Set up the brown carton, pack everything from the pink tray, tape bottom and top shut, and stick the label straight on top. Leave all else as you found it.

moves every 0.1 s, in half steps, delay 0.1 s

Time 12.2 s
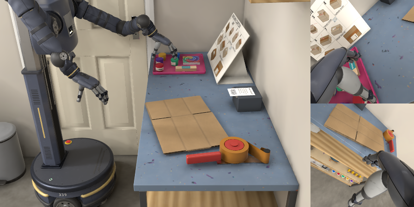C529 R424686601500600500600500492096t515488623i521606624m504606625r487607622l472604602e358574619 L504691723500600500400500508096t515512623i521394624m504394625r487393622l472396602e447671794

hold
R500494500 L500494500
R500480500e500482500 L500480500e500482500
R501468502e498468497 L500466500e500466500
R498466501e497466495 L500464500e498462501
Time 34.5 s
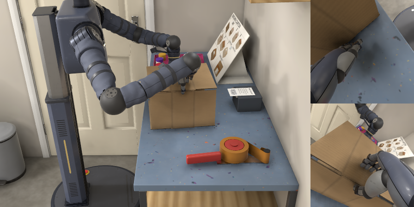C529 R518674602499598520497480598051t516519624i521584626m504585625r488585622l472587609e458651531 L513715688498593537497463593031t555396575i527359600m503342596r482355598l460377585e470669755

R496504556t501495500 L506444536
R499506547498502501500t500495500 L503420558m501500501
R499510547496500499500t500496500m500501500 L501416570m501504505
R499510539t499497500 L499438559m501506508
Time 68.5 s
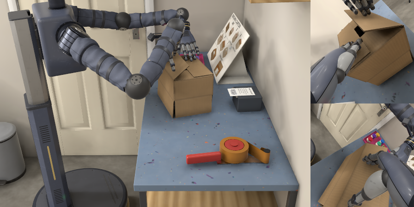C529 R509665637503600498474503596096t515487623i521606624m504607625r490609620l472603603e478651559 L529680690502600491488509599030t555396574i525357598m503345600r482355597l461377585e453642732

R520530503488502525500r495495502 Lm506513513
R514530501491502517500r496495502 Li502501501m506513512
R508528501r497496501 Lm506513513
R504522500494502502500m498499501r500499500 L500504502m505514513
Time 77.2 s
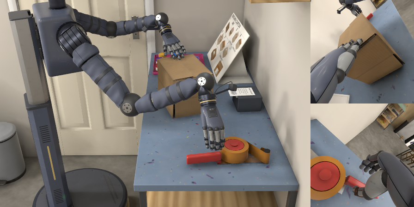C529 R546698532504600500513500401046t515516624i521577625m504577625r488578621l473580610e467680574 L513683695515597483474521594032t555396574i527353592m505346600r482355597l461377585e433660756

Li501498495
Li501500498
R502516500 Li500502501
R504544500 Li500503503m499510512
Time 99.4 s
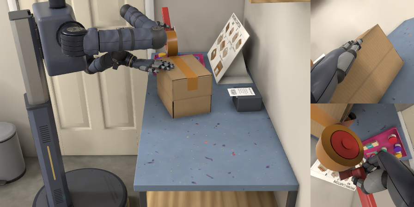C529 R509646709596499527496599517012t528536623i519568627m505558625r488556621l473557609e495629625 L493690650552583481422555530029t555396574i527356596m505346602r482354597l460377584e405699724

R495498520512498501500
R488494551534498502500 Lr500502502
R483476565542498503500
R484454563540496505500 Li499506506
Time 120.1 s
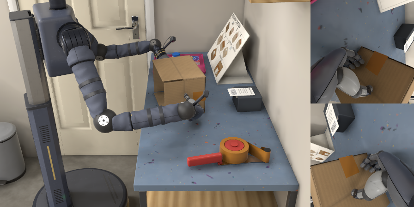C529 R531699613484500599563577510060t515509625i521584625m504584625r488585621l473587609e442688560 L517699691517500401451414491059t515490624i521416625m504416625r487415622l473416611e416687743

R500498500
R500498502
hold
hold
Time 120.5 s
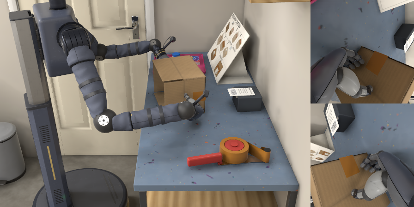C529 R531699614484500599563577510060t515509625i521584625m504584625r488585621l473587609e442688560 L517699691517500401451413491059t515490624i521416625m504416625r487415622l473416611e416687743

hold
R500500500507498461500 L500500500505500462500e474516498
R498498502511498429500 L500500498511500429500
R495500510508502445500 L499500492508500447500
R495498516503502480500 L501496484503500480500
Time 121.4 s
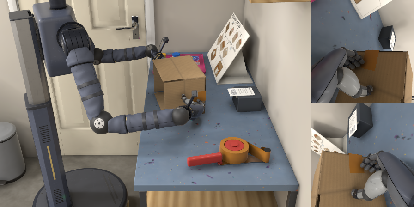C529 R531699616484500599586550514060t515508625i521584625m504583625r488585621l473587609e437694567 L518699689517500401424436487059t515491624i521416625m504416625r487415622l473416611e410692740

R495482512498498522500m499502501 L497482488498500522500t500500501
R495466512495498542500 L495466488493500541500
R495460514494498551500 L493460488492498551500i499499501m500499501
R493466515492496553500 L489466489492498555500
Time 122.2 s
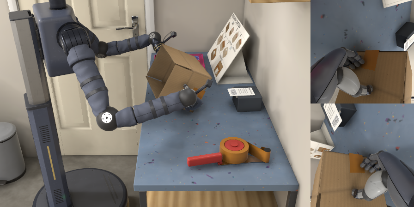C529 R529690617481501598548587508060t515510625i521584625m504585625r488585621l473587609e447684557 L515690690520500402468405494059t515490625i521416626m504416626r487415622l473416611e418684746

R489504519492494553500 L481504491490498553500
R489508519492494553500t500499499m500500502 L481508491490498553500
R489514519490496553500 L483514491490498553500m500499500
R489518519490496553500 L483520491488500553500
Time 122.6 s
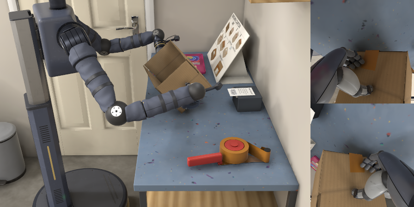C529 R528691619478501598511599502060t515510624i521584625m504585625r488585621l473587609e456678558 L511691691523500403506400502059t515490625i521416626m504416625r487415622l473416611e422681746

R491528519492496553500m501498502e542484523 L485528489488500553500t499501499
R493538519492498553500e543476519 L487538489488500553500e525484488
R495546514492498553500t500500501e544474523 L491546487486500551500e531478488
R495546514491500549500m500497501e544478529 L497546488487500547500i500498499e535480478
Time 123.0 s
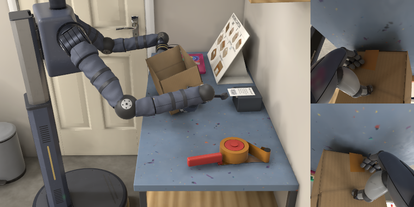C529 R526699620475502597469595491061t515509624i521584625m504586625r488585621l473587609e467672562 L508699692525501403547413511060t515490624i521416626m504415625r487415622l473416611e428677744

R497532514496502532500m500498501e528490522 L499530486492500531500t499502500
L499512486
R499504508 L497504490t499499501i500499500
R500502504m501503502 L498502494t500498501m501496502
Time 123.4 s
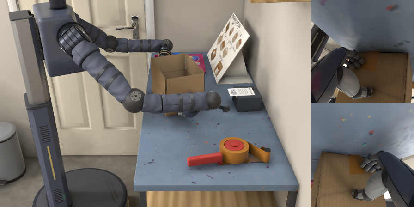C529 R526704620475501597452587487059t515509624i521584625m504581625r488585621l473587609e471670565 L508704692525500403562423516062t514494624i521415625m504418624r487415622l473416611e431676742

R503500492m501504502 L497500508t500496501i500500501m500495502e499494510
R507500479m501505502 L493500521i500501501e498488522
R505500480m500502500 L495500520m500499500e497490518
Rm499500499 Lt501499500m500501499e501496508
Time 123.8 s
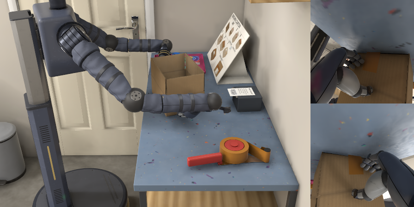C529 R527705618475500597452587488060t515509625i521584625m505585627r488585621l473587609e472669565 L507705694525500403562423516062t514491625i521415626m504413626r487415622l473415611e430674745

Lm500502499
hold
R500496498m500500499 L498496502
R503478484e505482486 L495478518
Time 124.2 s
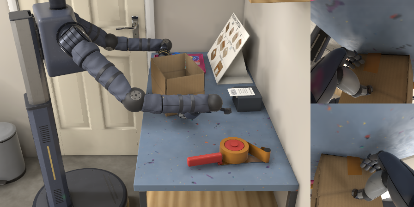C529 R527704617476500597452587488060t515509625i521584625m504584626r488585621l473587609e472669565 L506704695525500403562423516060t515490625i521415626m504415625r487415622l473415610e430674745

R508460471500498496500e506470477 L490460533500504498500
R511450479498490474500e502470472 L486452531507518481500
R512450497499480452500 L484454523513532463500
R523450506496474442500 L483460521517540455500
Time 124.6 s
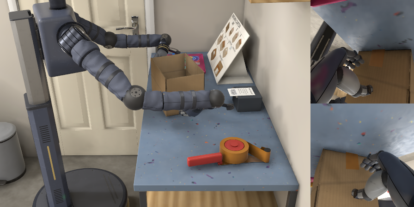C529 R528698613473502596459590486060t515509625i521584625m504584625r488585621l473587609e472664560 L504698700520501402559420511060t515490625i521415626m504415625r487415622l473415610e429672749

R533450508496470442500 L482468523519540455500
R541452511494466446500 L482472525521540454500
R545452513492464448500 L482476525521540454500
R545450513492462448500 L482476525521540456500
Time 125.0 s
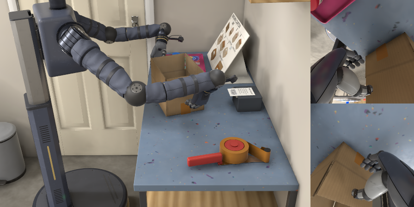C529 R534688615456519588503598480060t515509625i521584625m504584625r488585621l473587609e475659560 L499691704493514401528405485060t515490625i521415626m504415625r487415622l473415610e430666755

R541448515493460450500 L484476525523540456500
R533448518493458452500 L484476523525540456500
R523448520491456453500 L483474521525540456500
R512444523493454454500 L483470521525538456500
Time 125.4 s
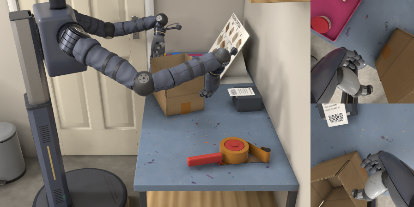C529 R542678617443542571544588483060t515509625i521584625m504584625r488585621l473587609e482651565 L495687710472537411489407465060t515490625i521415626m504415625r487415622l473415610e428662761

R502442524493454456500 L483466519525538458500
R490442525495454456500 L485462517525540458500
R480440525495452456500 L485460515525540458500
R468440528495452458500 L485456513527540460500
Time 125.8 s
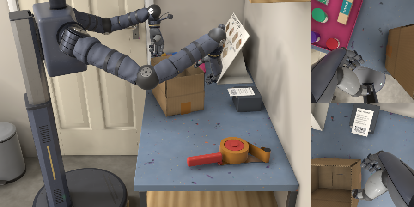C529 R543666621441565547574567500060t515509625i521584625m504584625r488585621l473587609e485647567 L491681715464563431449425458060t515490625i521415626m504415625r487415622l473415610e424657767

R458438531497452458500 L485450513527542460500
R450436532499452458500 L487446511525542460500
R444436530499454456500e490484477 L487444509525542460500e482466527
R442438530497454456500 L485442509525542460500
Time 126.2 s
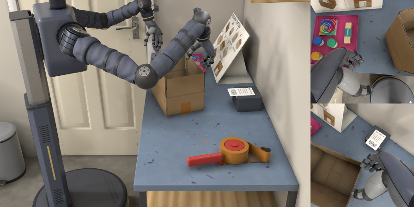C529 R535654627452584526587541529060t515509625i521584625m504584625r488585621l473587609e484644563 L488671719470585457418453466060t515490625i521415626m504415625r487415622l473415610e421651773

R440440528497454456500 L485442509525542460500
R444440528497456454500 L487442511523542462500
R450442528497456454500 L487442511523544462500
R460446525497458454500 L487444513523544460500
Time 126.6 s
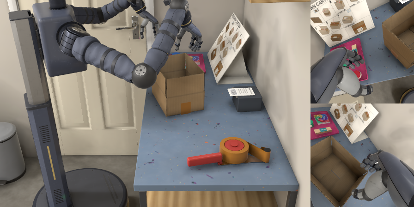C529 R523641632478597511581512557060t515509625i521584625m504584625r488585621l473587609e482641559 L486659722487598482402485489060t515490625i521415626m504415625r487415622l473415610e416645778

R471452520497462456500 L487450513522542464500
R485470511498476472500 L491468509515526479500
R494490502499492490500
hold
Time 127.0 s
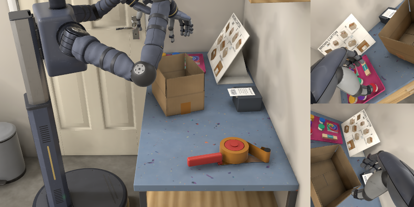C529 R518631636505600507564491577060t515509625i521584625m504584625r488585621l473587609e482639558 L484649725508600499402508516060t515490625i521415626m504415625r487415622l473415610e410642783

R504502500
hold
hold
hold
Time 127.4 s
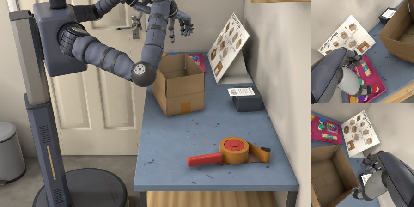C529 R518632636506600507564491577060t515509625i521584625m504584625r488585621l473587609e482639558 L484649725508600499402508516060t515490625i521415626m504415625r487415622l473415610e410642783

L498500500
hold
hold
hold
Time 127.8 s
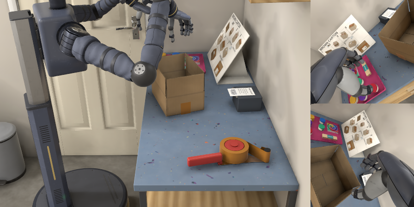C529 R518632636506600507564491577060t515509625i521584625m504584625r488585621l473587609e482639558 L484649725508600499402508516060t515490625i521415626m504415625r487415622l473415610e409642783

B500500499
B502500489
B506500472
R502500496 B511500456
L505502493500502500500 B513499448
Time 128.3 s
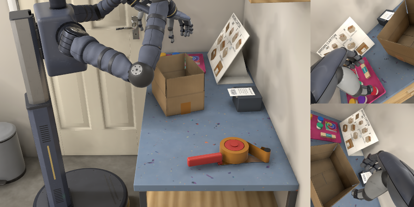C529 R518631629506600506568491573060t515509625i521584625m504584625r488585621l473587609e476639551 L489649719508600498403509522060t515490625i521415626m504415625r487415622l473415610e422642780

R503502493 B513500449
B511500456
R495498503 B507500469
B502500485
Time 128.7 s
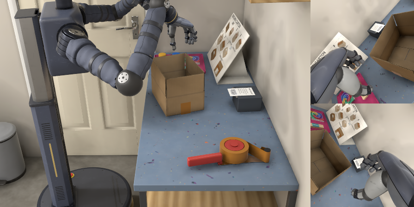C529 R519632609507600506578491562060t515509625i521584625m504584625r488585621l473587609e466639540 L505649703508600497407508537060t515490625i521415626m504415625r487415622l473415610e444642775

R498498507 L495498506
hold
hold
L502500499500498500500
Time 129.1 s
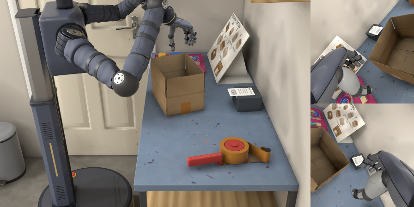C529 R518631609507600505579491561060t515509625i521584625m504584625r488585621l473587609e466639540 L504649702508600496408509538060t515490625i521415626m504415625r487415622l473415610e444642775

L501500498
R499500498
hold
hold
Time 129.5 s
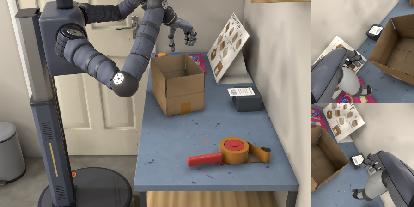C529 R518632608507600505579491561060t515509625i521584625m504584625r488585621l473587609e466639540 L505649702508600497408509537060t515490625i521415626m504415625r487415622l473415610e444642775

hold
E502500
E519496
E548490
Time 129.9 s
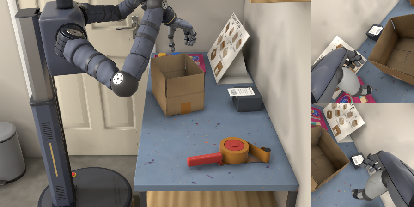C529 R518632608507600505579491561060t515509625i521584625m504584625r488585621l473587609e466639540 L505649702508600497408509537060t515490625i521415626m504415625r487415622l473415610e444642775

E582484
E606479
E613478
E599480
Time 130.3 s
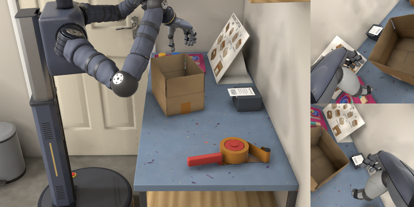C529 R518632608507600505579491561060t515509625i521584625m504584625r488585621l473587609e466639540 L505649702508600497408509537060t515490625i521415626m504415625r487415622l473415610e444642775

E568487
hold
hold
hold
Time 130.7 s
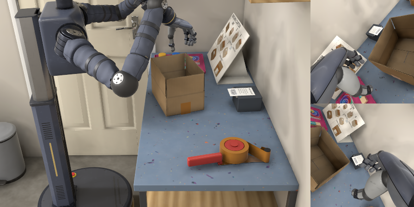C529 R518632608507600505579491561060t515509625i521584625m504584625r488585621l473587609e466639540 L505649702508600497408509537060t515490625i521415626m504415625r487415622l473415610e444642775

hold
hold
hold
L495544519497494509500i500501500m500501500r500501500l500496499
L493588542490490520500t500497500l500498499
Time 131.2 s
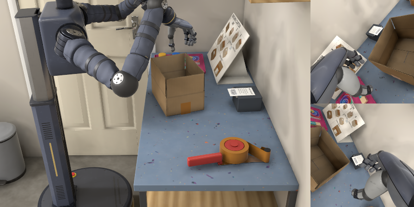C529 R518632607507600505579491561060t515509625i521584625m504584625r488585621l473587609e466639540 L504652703506600496407507536060t515490625i521415626m504415625r487415622l473415610e442643776

L498608563488494527500t500501500i500499500l500498499
L506606577487500529500t500500499i500501500l500501499
L512598588486512531500t500501500l499500499
L516588595486526533500i500501500
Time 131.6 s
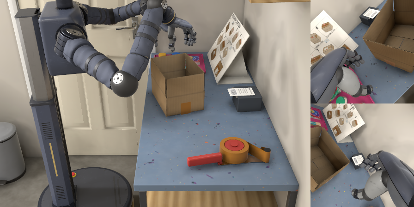C529 R518631608507600505579491561060t515509625i521584625m504584625r488585621l473587609e466639540 L504675718484598486408490537059t515490624i521416626m504416625r487416622l473414609e429650781

L509572603487540529500
L496562607488550521500
L482554596493552506500
L470554576500550494500
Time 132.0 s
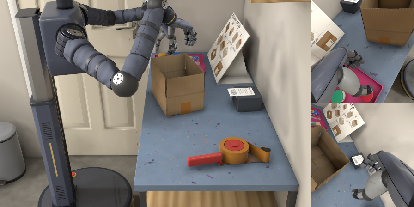C529 R518632608507600505579491561060t515509625i521584625m504584625r488585621l473587609e466639540 L503688738464592486424481563059t515490625i521417626m504416625r487416622l472414609e428651781

L471554549507542481500
L480554525509530476500
L490534509506516483500
L497512501
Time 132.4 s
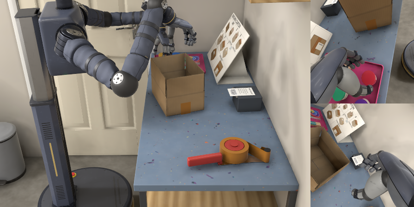C529 R518632608507600505579491561060t515509625i521584625m504584625r488585621l473587609e466639540 L498699748475597499442486580059t515490625i521417626m504416625r487416622l472414609e422653783

hold
hold
hold
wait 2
L501500498
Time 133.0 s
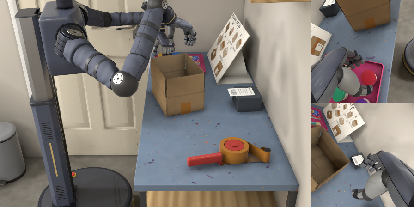C529 R518632608507600505579491561060t515509625i521584625m504584625r488585621l473587609e466639540 L498700747475597499442486581059t515490625i521417626m504416625r487416622l472414609e422653783

hold
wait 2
L499522502
L499542502
L499546502
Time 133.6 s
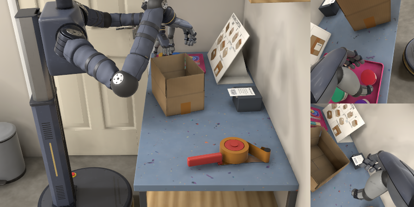C529 R518632608507600505579491561060t515509625i521584625m504584625r488585621l473587609e466639540 L498704747475597499442486581059t515490625i521417626m504416625r487416622l472414609e421655782

L502536501
L500532500
L498528499
L500518500
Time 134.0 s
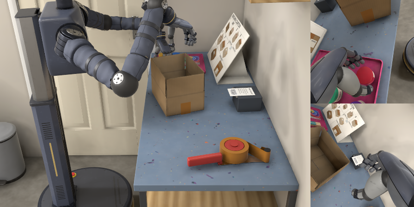C529 R518632608507600505579491561060t515509625i521584625m504584625r488585621l473587609e466639540 L498711747475597499442486581059t515490625i521417626m504416625r487416622l472414609e421658781

L500506500
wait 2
Lt500497500i500504500m500504500r500504500l501506500
Lt500496500m500505500r500505500l501507500
Li500504500m500505500r500505500l500507500
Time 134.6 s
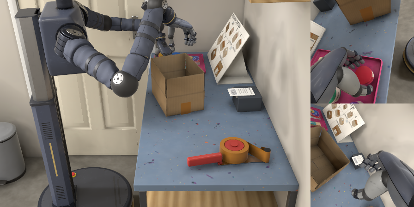C529 R518632608507600505579491561060t515509625i521584625m504584625r488585621l473587609e466639540 L498712747475597499442486581056t515489625i521418626m504418625r487418622l472417609e421658781

Lt500496500i500505500m500505500r500505500l500506500
Lt500496500i500505500m500505500r500505500l500506500
Lt500496500i500506500m500505500r500505500l500506500
Lt500496500i500506500m500505500r500506500l500506500
